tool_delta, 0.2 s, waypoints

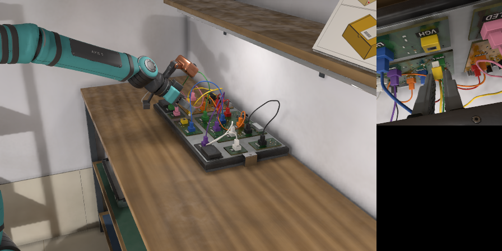R 2 528 1315, 70 66 27, -36 0 93, 13. Base. Camera 616, 0 41 91, 100 1 0

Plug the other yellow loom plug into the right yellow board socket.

R511501507500500500497 B500500500
